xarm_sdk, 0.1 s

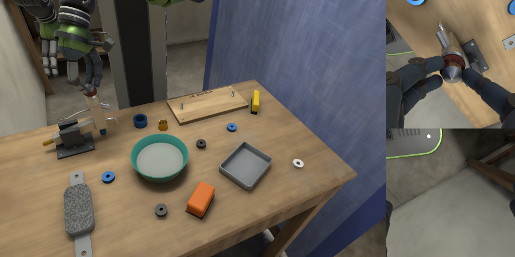R 155 -221 106, 18 0 -98, 98 0 18, 126, tips 0 -75 146, 12 74 147, -12 74 147. L 393 -45 191, -1 1 -100, 97 -24 -1, 19, tips 0 21 145, 12 -15 147, -12 -16 147. Camera 923 180 563, -71 6 -70, 3 100 6
right.set_servo_cartesian([155.3, -221.0, 106.3, 169.8, 0.1, 90.0])
right.set_gripper_position(850)
right.move_thumb(0.0, -74.9, 145.6)
right.move_index(11.5, 73.7, 146.7)
right.move_middle(-11.5, 73.7, 146.7)
left.set_servo_cartesian([393.0, -44.7, 191.3, -179.3, -0.1, 75.9])
left.set_gripper_position(129)
left.move_thumb(0.0, 20.7, 145.3)
left.move_index(11.5, -15.4, 146.8)
left.move_middle(-11.5, -15.6, 146.6)

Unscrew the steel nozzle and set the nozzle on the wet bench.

right.set_servo_cartesian([155.5, -220.9, 106.3, 169.8, 0.1, 90.0])
right.move_index(11.5, 73.6, 146.8)
right.move_middle(-11.5, 73.6, 146.7)
left.set_servo_cartesian([394.6, -44.2, 191.8, -179.9, 0.1, 59.6])
left.set_gripper_position(98)
left.move_thumb(0.0, 16.7, 144.3)
left.move_index(11.5, -11.9, 145.8)
left.move_middle(-11.5, -12.7, 145.6)
